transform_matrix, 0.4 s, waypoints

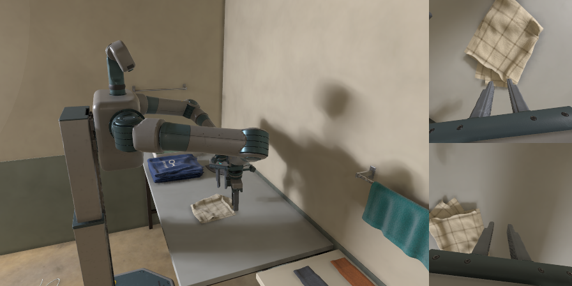R 544 -151 118, 5 3 -100, -27 -96 -4, 33. L 569 73 104, 5 -1 -100, -75 66 -4, 33. Base. Camera 12 -1212 900, 34 87 -36, 93 -36 2
right matrix: 0.961 -0.271 0.054 0.544 -0.273 -0.962 0.025 -0.151 0.045 -0.039 -0.998 0.118; gripper: 0.033
left matrix: -0.662 -0.747 0.054 0.569 -0.749 0.663 -0.006 0.073 -0.031 -0.044 -0.999 0.104; gripper: 0.033
base: 0.000 0.000 0.000

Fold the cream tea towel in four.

right matrix: 0.967 0.254 0.000 0.599 0.254 -0.967 0.003 -0.160 0.001 -0.003 -1.000 0.117
left matrix: -0.879 -0.477 0.000 0.620 -0.477 0.879 0.005 0.066 -0.002 0.005 -1.000 0.071
